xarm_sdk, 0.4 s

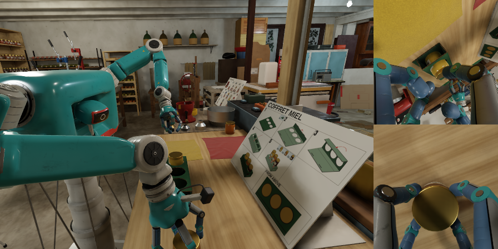R 502 -389 861, 34 -8 -94, -79 -57 -24, 53, tips 0 -34 122, 33 0 123, 0 33 123, -33 0 123. L 398 137 920, 31 -65 -69, 90 43 0, 19, tips 0 21 120, 19 0 91, 0 -11 123, -19 0 91. Base. Camera 540 -684 1219, -9 95 -31, 100 8 -3
right.set_servo_cartesian([501.9, -388.8, 861.0, -165.8, -14.5, -57.9])
right.set_gripper_position(359)
right.move_thumb(0.0, -34.1, 122.4)
right.move_index(32.9, 0.0, 123.0)
right.move_middle(0.0, 32.6, 123.1)
right.move_ring(-33.2, 0.0, 122.7)
left.set_servo_cartesian([398.2, 137.5, 920.1, -179.9, 46.2, 115.5])
left.set_gripper_position(128)
left.move_thumb(0.0, 20.9, 120.0)
left.move_index(19.5, 0.0, 90.6)
left.move_middle(0.0, -11.5, 123.0)
left.move_ring(-19.4, 0.0, 90.7)
base.move(0.0, 0.0, 0.0)

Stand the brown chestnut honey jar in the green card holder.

right.set_servo_cartesian([502.5, -387.4, 895.6, -165.7, -14.6, -57.9])
right.set_gripper_position(259)
right.move_thumb(0.0, -19.2, 117.0)
right.move_index(5.2, 0.5, 111.7)
right.move_middle(1.0, 4.6, 111.1)
right.move_ring(-7.2, 1.0, 112.7)
left.set_servo_cartesian([398.1, 137.6, 920.3, -179.9, 46.2, 115.6])
left.set_gripper_position(127)
left.move_index(19.6, 0.0, 90.5)
left.move_middle(0.0, -11.1, 123.0)
left.move_ring(-19.8, 0.0, 90.6)
